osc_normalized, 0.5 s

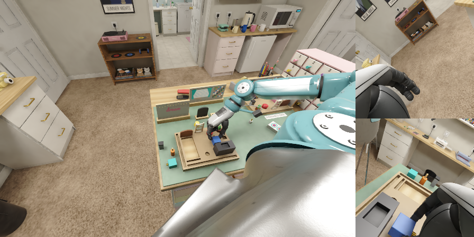R 257 -394 62, -20 12 -97, 51 86 1, 14, tips 15 26 124, 15 65 125, 7 45 63. L 418 299 196, 0 -1 -100, -94 35 -1, 60, tips 15 -9 125, 24 -84 125, 7 -84 125. Base. Head -42 47. Camera 124 -53 533, 51 -46 -73, -67 -74 0

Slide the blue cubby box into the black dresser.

[-0.007, 0.019, -0.011, 0.009, 0.030, 0.038, 1.00, 0.000, 0.000, 0.000, 0.000, 0.000, 0.000, 0.000, 0.000, 0.000, 0.000, 0.000, 0.000, 0.000, 0.000, 0.000, -0.24, 0.000, 0.000, 0.000, 0.000, 0.000, 0.000, 0.000, 0.000, 0.000, 0.000, 0.000, 0.000, 0.000, 0.000]
